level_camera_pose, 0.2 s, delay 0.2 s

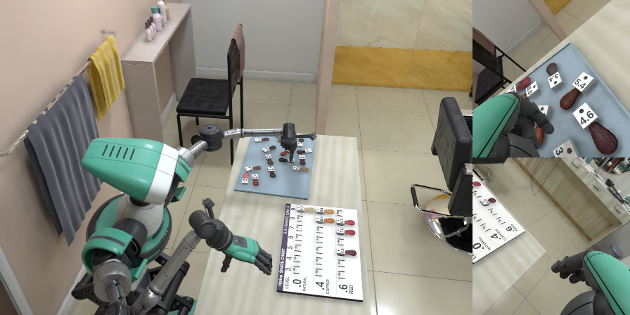R 5 1019 838, 1 100 1, 99 -1 10, 96, tips 15 -12 123, 21 106 124, 4 106 125, -13 107 122, -28 104 102. L 230 1305 1718, 0 100 0, -16 -1 -99, 29, tips 15 -16 124, 15 -77 125, 6 -43 74, -10 -40 66, -21 -39 60. Base. Camera 2191, -1 61 79, 100 2 0
R501755459501600501599499510096t500500500i500500500m500500500r500500500l500500500 L557826680500600500484499401029t500500500i500500500m500500500r500500500l500500500 B500500500

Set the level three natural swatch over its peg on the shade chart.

L557830679500600500487500401022t500495500i500505500l500500499
